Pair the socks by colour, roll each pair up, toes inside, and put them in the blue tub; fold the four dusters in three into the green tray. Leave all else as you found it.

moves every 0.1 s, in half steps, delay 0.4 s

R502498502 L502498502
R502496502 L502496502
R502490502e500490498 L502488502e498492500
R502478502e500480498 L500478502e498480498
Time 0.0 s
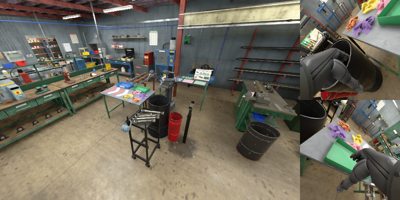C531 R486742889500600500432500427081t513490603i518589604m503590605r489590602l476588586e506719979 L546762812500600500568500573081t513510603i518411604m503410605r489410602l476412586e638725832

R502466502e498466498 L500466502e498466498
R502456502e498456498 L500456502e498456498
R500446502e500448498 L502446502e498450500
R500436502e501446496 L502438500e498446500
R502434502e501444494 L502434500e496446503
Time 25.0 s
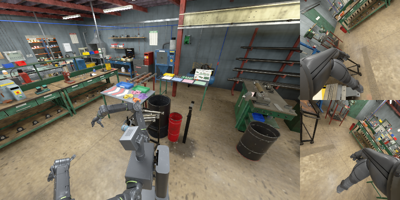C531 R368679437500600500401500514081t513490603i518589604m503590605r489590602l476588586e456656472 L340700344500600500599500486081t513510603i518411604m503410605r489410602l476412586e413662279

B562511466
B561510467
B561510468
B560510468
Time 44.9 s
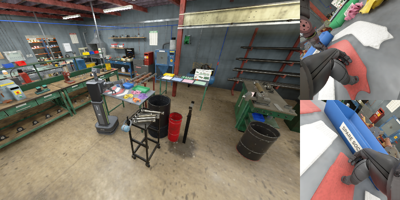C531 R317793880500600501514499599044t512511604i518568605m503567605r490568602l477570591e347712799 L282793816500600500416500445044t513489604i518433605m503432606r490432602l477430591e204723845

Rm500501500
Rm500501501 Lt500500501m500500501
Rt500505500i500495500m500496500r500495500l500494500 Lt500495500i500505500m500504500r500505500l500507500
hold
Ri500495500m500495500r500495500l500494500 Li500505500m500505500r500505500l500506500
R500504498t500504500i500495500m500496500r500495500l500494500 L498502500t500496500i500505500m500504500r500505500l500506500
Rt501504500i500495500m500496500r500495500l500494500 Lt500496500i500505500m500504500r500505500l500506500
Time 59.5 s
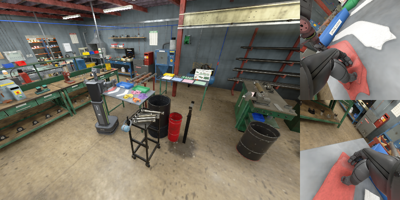C531 R255792914500600500513500599044t512510604i518567605m504568605r489568602l477570592e292721831 L222792852500600501416500445019t514473602i518444604m504438604r489437602l477436591e133721832

Lt499506502m500502501r500505500l500505500
Lt499505502i500500501
Lt500504501i500499501
Lt500503501i500500501r500502500l500502500
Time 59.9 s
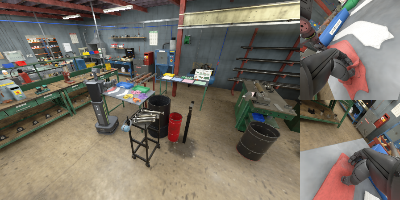C531 R256792915500600500513500599044t512510604i518567605m504568605r489568602l477570592e291722831 L221792851500600501416500445009t514469602i518449603m504445604r489447602l477446592e131721831

R502498498 Lm500501500
hold
Lr500501500
Ll500501500
R501488496 L499488496t500501500
R501472496e503480504 L497472494
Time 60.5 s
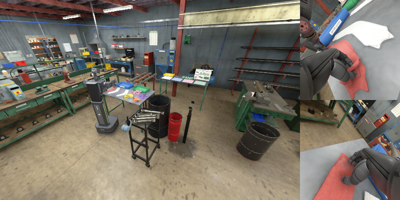C531 R256792915500600500513500599044t512510604i518567605m504568605r489568602l477570592e291722831 L221792851500600501416500445016t513476604i518448605m504447605r489452602l477451592e131721831

R502454498e507468503 L495456493
R503444495 L497446493t500503500i500494500m500495500r500493499l500492500
R506440491 L501442494500502500500t500508500i500489500m500489500r500487500l500486501e494460499
R509440484 L506440497500504500500t500512500i500486500m500487500r500483500l500481500
R518440474 L510440498498504500500m500490500l501488500
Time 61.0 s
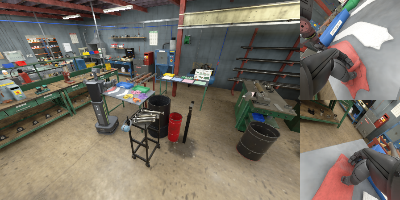C531 R256789915500600500513500599044t512510604i518567605m504568605r489568602l477570592e291721831 L220789851500600500416500445017t513477604i518448605m504448605r489452602l477452592e131720831

R524440465 L514442497498504500500r500492500l501492499
R530446456 L520446498500504500500r500496500
R533450449 L524452498500506500500l500498500
R533458447 L526460499
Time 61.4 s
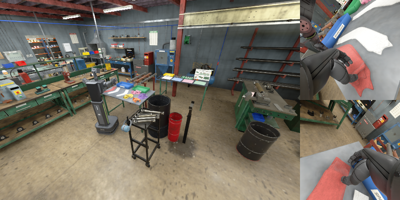C531 R257780914500600500513500599044t512511604i518567605m504568605r489568602l477570592e295714831 L220779850500600501416500446037t513486604i518436605m504436605r489438602l476435592e129714830

R533466449e553464478 L526466499
R523476461 L520476500500502500500
R514488477
hold
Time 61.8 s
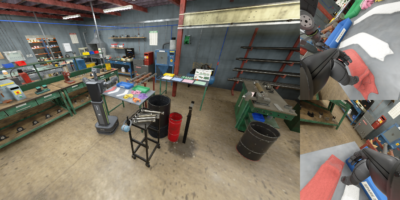C531 R261770907500600501513499599044t512511604i518567605m504568605r489568602l477570592e306705829 L223771850500600500414500449044t513489604i518433605m504433605r489432602l477430592e130709831

hold
hold
R524498485t500502500i500499500m500499500r500499500l500498500 L527498483500502500500t500498500i500501500r500501500
R545498471t500503500r500496500l500496500 L555498465500504500500t500496500r500504500l500504500e551500535
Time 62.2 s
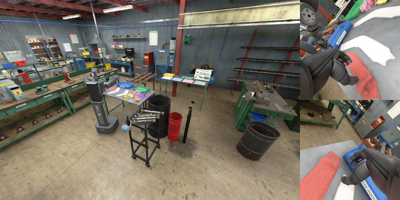C531 R265767901500600501513499599044t512511604i518567605m504568605r489568602l477570592e313700825 L226767850500600500414500450044t513490604i518433605m504433605r489432602l477430592e133707833

R570498460t501514499i500493500m500497500 L582500450500506500500t501486499i500507500m500503500e577498551
R579500457t500501500i500499500m500499500 L595502443500506500500t500499500i500501500m500501500
R587500453t501511498i500493499m500496499 L601502440500506500500t500489499i500506500m500504500
R590502450t500496501i500501500m500498500e570492450 L604504436500508500500t499504501i500499500m500502500
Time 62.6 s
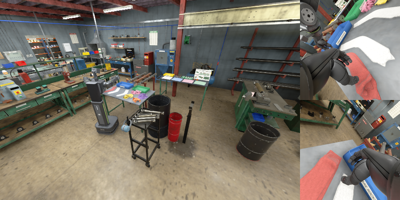C531 R266767900500600500513500599043t513511604i518567605m504567605r489568602l477569592e314700825 L228767849500600500413500450043t513489604i518433605m504433605r489433602l477430592e134707834

R596500447i500501500 L607506433502508500500
R598500447 L611508430502508498500i500498500
R604502446 L613510430502508498500e637518523
R606502448 L615512428500510498500
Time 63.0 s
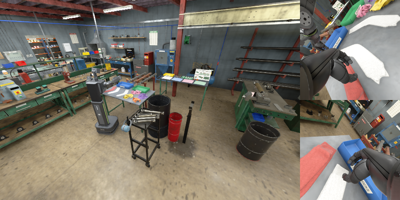C531 R280767893500600501513499599030t513520603i518561605m504564605r489564602l477566592e326699818 L244767840499600500412499453030t513480604i518438605m504436605r489436602l477434592e149707843

R606504448e563506423 L613514428500510498500
R605502450e555506425 L611514428500510498500
R603502450498502498500e549504424 L605516431500510498500
R601506451e543510425 L602520434502510498500e611544473
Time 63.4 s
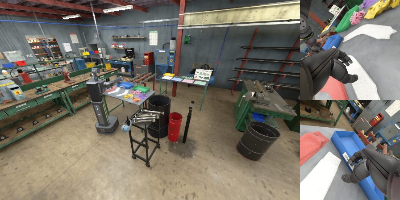C531 R297767884500600501513499599036t513515605i518564605m504564605r489564602l477566592e339698807 L264769829499600500409500458036t512485605i518436605m504436605r489436602l477434592e171711849

R597512455e537520428 L594524438e597578464
R592522458e534532431 L589530441502504498500e585604454
R589542463 L581540444e573614444
R584560468500500500500 L574550448e563614435
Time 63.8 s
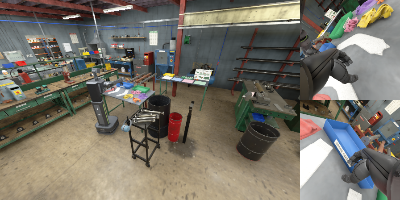C531 R318768875500600500514500599036t513515605i518564605m504564605r489564602l477566592e352700789 L285772815499600500407499464036t512485605i518436605m504436605r489436602l477434592e200715847

R578574471 L564558451e552606431
R571580475 L557562455e544596429
R565576478e505538485 L548560461e537570438
R555568479 L540554466e536534455
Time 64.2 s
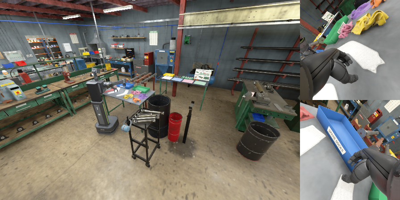C531 R333773869500600500514500599036t513515605i518564605m504564605r489564602l477566592e356704780 L299777807499600500406500466036t512485605i518436605m504436605r489436602l477434592e211728841

R536546485 L525536479e526510475
R517522493 L510518490
hold
hold
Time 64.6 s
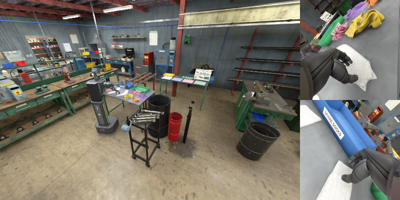C531 R345787865500600500513501599036t513515605i518564605m504564605r489564602l477566592e358709776 L309787799500600500406500466036t512485605i518436605m504436605r489436602l477434592e220745829

hold
hold
hold
R496498499
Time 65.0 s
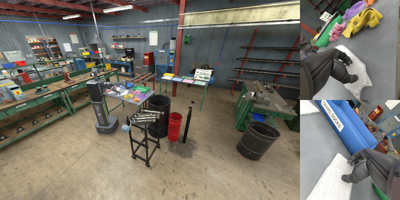C531 R349791864500600500514500599036t513515605i518564605m504564605r489564602l477566592e358712775 L312791797500600500406500466036t512485605i518436605m504436605r489436602l477434592e223746826

R494496499 L496498499
hold
hold
R498498498
L498500498
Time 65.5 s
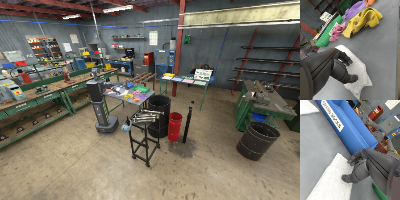C531 R349791864500600500514500599036t513515605i518564605m504564605r489564602l477566592e358712775 L312791797500600500406500466036t512485605i518436605m504436605r489436602l477434592e223746826

hold
R498500498
R498502498 L498502498
R498502498
R498504498 L498502498
R498504498
R498504498 L498502498
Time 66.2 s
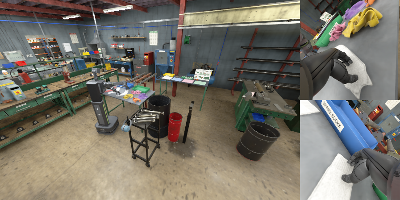C531 R348791864500600500514500599036t513515605i518564605m504564605r489564602l477566592e358712776 L311791797500600500406500466036t512485605i518436605m504436605r489436602l477434592e222746826

R498504498
R498504498
R498504498 L498500498
L498502498
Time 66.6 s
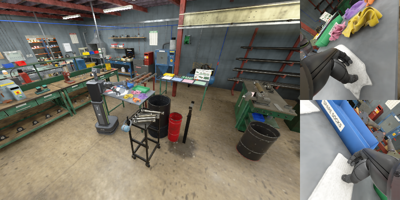C531 R348792864500600500514500599036t513515605i518564605m504564605r489564602l477566592e358712776 L311792797500600500406500466036t512485605i518436605m504436605r489436602l477434592e222746826

Rm499500500
hold
Rt500501499
Rm500501500
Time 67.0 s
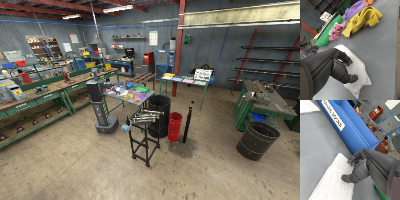C531 R348793864500600500514500599036t513515605i518564605m504563605r489564602l477566592e358713776 L311792797500600500406500466036t512485605i518436605m504436605r489436602l477434592e222746826

Ri500499501
Rt499500500
Rt500504500i500495500m500496500r500495500l500495500 L498500500t500494500i500505500m500504500r500505500l500504500
Ri500494500 L498502500
R497504496t500504500i500493499m500496500r500495500l500495500 Li500505500m500504500r500505500l500504500
Rt500503501i500494500m500496501r500495500l500495500 L498502498t500495500i500505500m500504500r500506500l500504500
Rt500503501i500495500m500496501r500495500l500495500 L498504498t500495500i500505500m500504501l500504500
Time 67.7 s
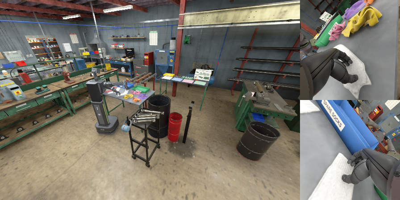C531 R348793864500600500514500599036t513515604i518563606m503564605r489564602l477566592e358713776 L311792797500600500406500466036t512485605i518436605m504437605r489436602l477434592e222747826

Rt500504500i500495500m500495500r500495500l500495500 Li500505500m500504501r500506500l500505500
Rt500506500i500494500m500494500r500494500l500495500 Lt500495500i500505500m500505500r500506500l500505500
Rt500506500i500495500m500495500r500495500l500495500 Lt501495500i500505500m500505500r500506500l500505500
Rt500506500i500495500m500495500r500494500l500495500 Lt501495500i500506500m500505500r500506500l500505500
